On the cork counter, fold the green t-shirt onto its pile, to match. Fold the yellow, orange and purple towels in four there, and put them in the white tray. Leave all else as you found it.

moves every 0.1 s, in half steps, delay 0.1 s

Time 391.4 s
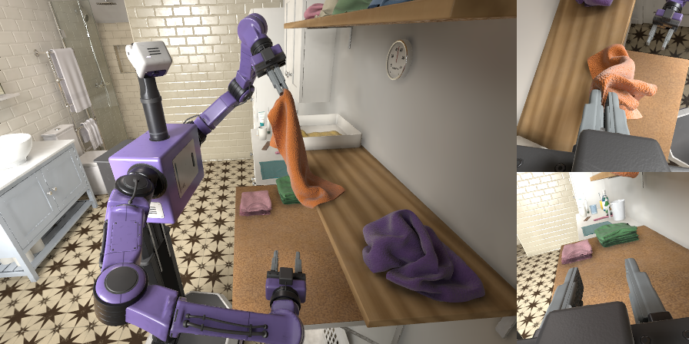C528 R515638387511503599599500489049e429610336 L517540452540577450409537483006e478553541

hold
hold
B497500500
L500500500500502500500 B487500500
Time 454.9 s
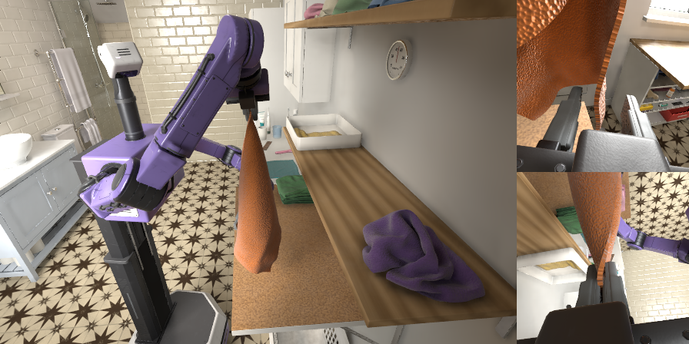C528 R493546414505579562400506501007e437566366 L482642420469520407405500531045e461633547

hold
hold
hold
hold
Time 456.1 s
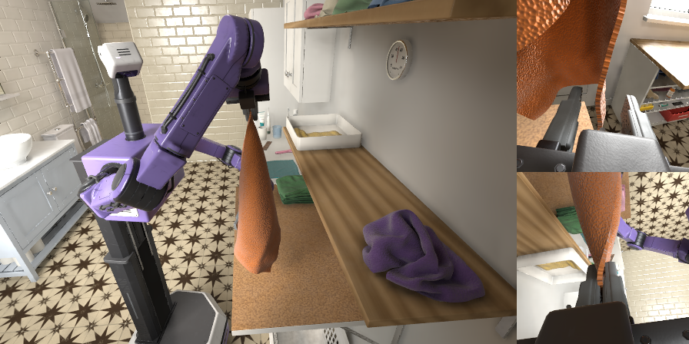C528 R493546414505579562400506501007e437566366 L482642420469520407405500531045e461633547

hold
hold
hold
hold
hold
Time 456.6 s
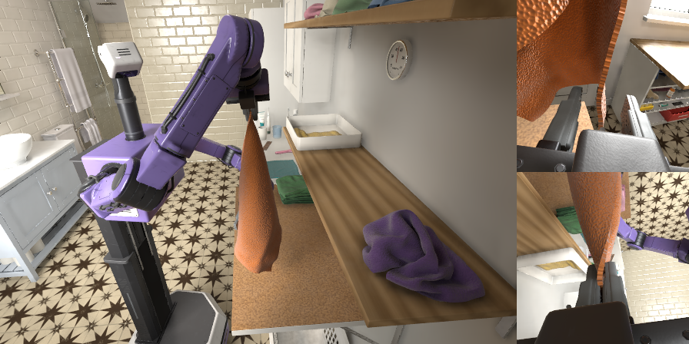C528 R493546414505579562400506501007e437566366 L482642420469520407405500531045e461633547

hold
hold
hold
hold
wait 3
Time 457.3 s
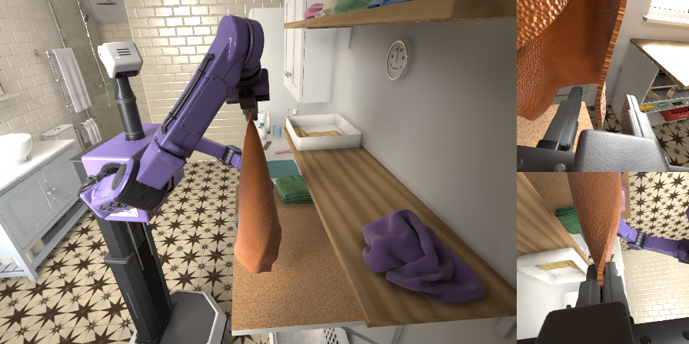C528 R493546414505579562400506501007e437566366 L482642420469520407405500531045e461633547

hold
hold
hold
hold
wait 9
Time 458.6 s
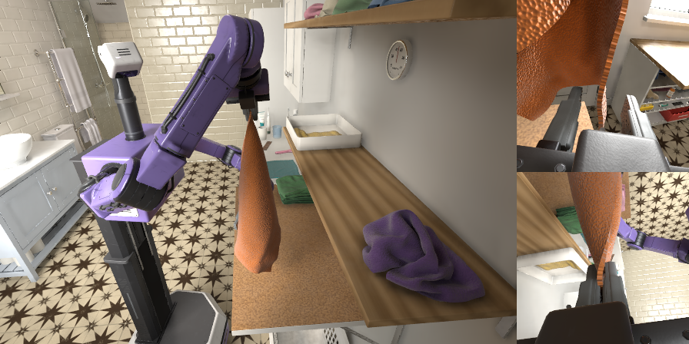C528 R493546414505579562400506501007e437566366 L482642420469520407405500531045e461633547

hold
hold
hold
hold
hold
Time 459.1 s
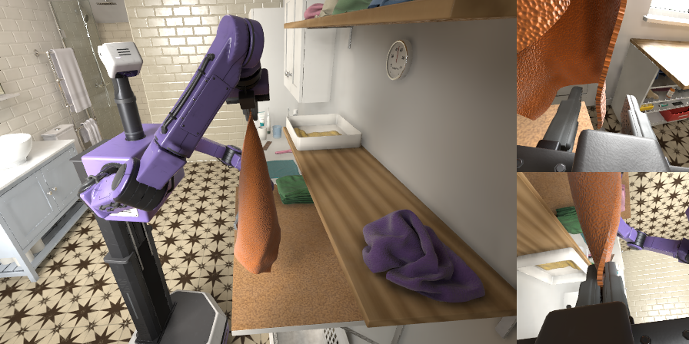C528 R493546414505579562400506501007e437566366 L482642420469520407405500531045e461633547

L499498501500500500492
hold
hold
L500500500500500500492
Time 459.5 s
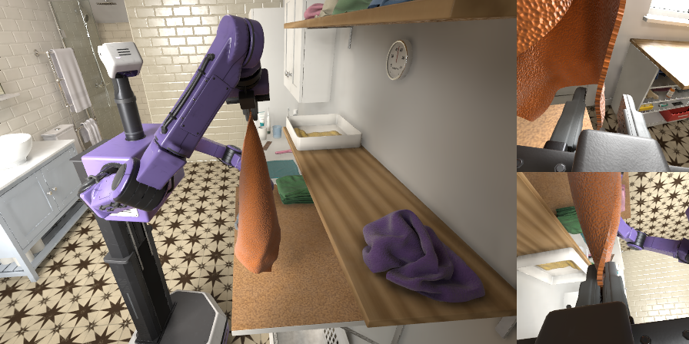C528 R493546414505579562400506501007e437566366 L481642420469520407405500531037e461633547

hold
L500500500500500500492
hold
L500500500500500500492
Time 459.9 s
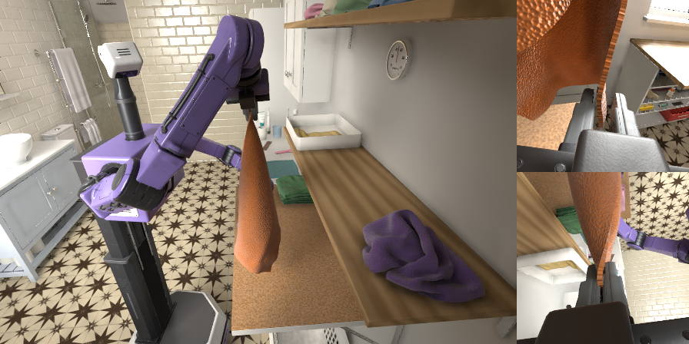C528 R493546414505579562400506501007e437566366 L482642420469520407405500531021e461633547

hold
L500500500500500500495
hold
L500500500499500499497
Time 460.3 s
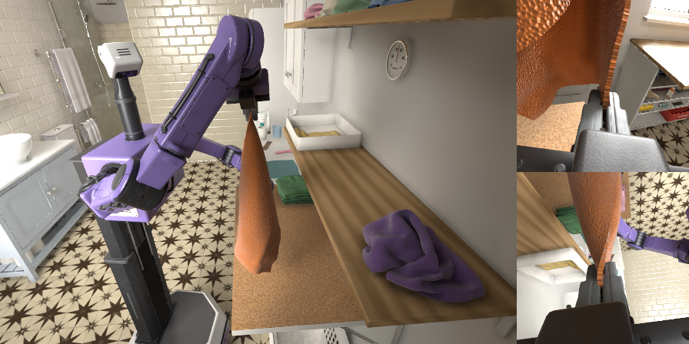C528 R493546414505579562400506501007e437566366 L482642420469520407405500531008e461633547

hold
hold
hold
L499500501501500501497
hold
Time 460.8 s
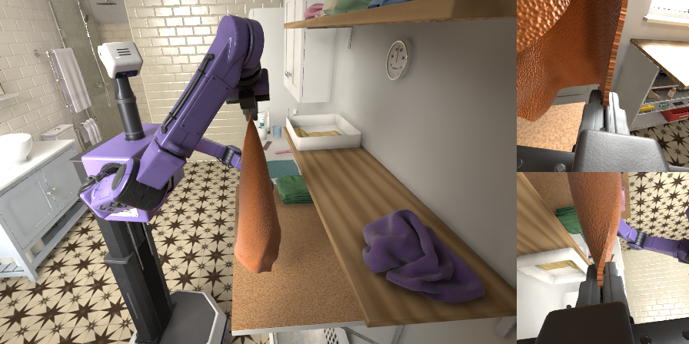C528 R493546414505579562400506501007e437566366 L482642420470519407405500531006e461633547

hold
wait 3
R499506499500506503500 L499502511501500499500
R497512494500516506500 L499506523506498497500
R498522491501526510500 L497510538511496498500
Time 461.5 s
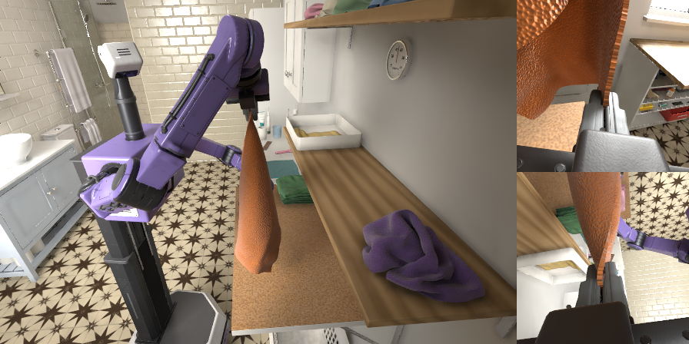C528 R493546414505579561400505501007e437566366 L481642421469520407405500531006e461633547

R496526490499534511500 L495512548516494497500
R495528488499538514500 L493512552517494495500
R495530488499540514500 L494510554517494495500
R496530487499540514500 L494508554519496497500
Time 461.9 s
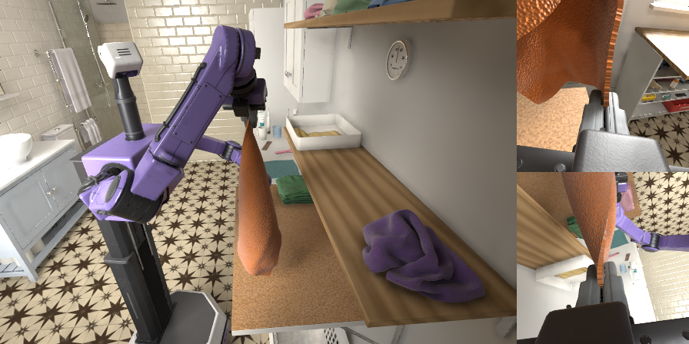C528 R493552412512580559403497523007e434571359 L481644430474529408404500527006e460628558

R496530487498540513500e480524472 L496506552519496497500
R496530487499540514500 L496504552520496495500
R496530487499540514500 L496504549519494494500
R496530487499540514500 L496500549519494494500
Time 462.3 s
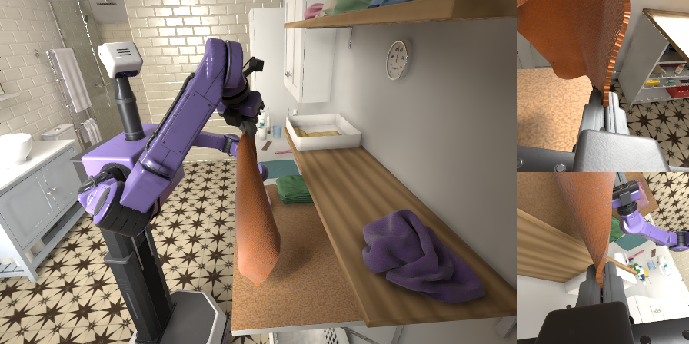C528 R492556410519581555410491544007e431574356 L480645438477539411403499525006e459623564

R496530487498540513500 L496500549519494497500
R495530488498540513500 L497498548519494497500
R496530487499540514500 L498498545519494497500e487472530
R496530487501540513500 L498496545517494495500
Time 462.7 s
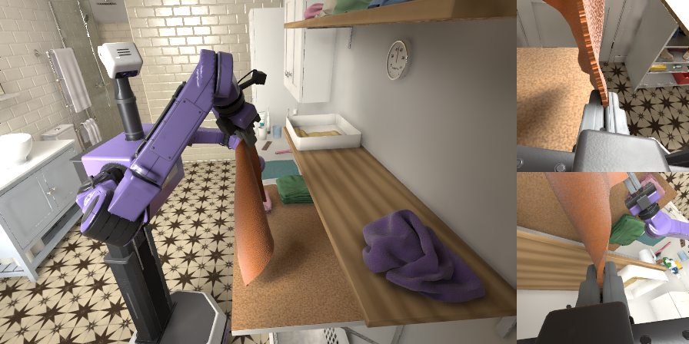C528 R492562408525583549425485564007e427576352 L479646447482549415402499521006e457617571

R496530487501538513500 L496494544519494497500
R496530487499538514500 L498492542519494494500
R496530487499540514500 L498492542520494495500
R496530487498540513500e486504491 L499492541520494495500
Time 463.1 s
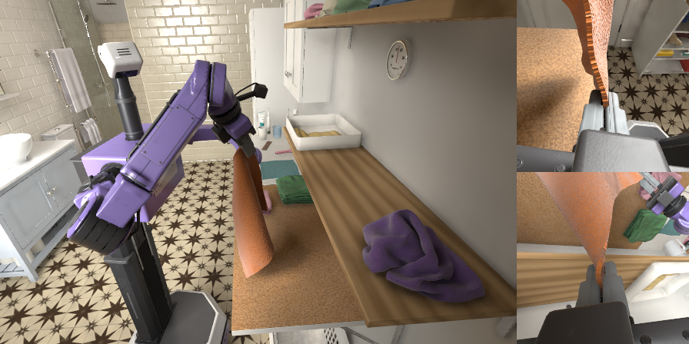C528 R491568405530586542447478582007e422577348 L479644455487560421401500516006e454610577

R496530487498540513500 L498490540519494497500
R496530487499540514500 L499488538517494495500
R496530487499540514500 L499488538517494495500
R496530487499540514500 L498486537519496497500
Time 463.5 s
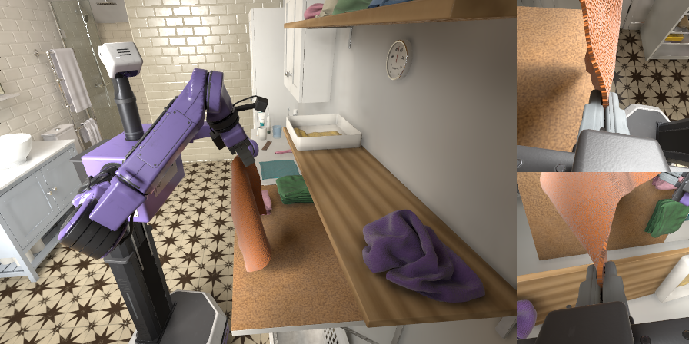C528 R491573403532588534468476592007e420577347 L479643462491568427401501513006e453606580

R496528487498540513500 L500484535519494497500
R496530487501540513500 L498482534519494497500
R496530487502540511500 L500482533519494494500
R496530487505540512500 L500482533520494495500
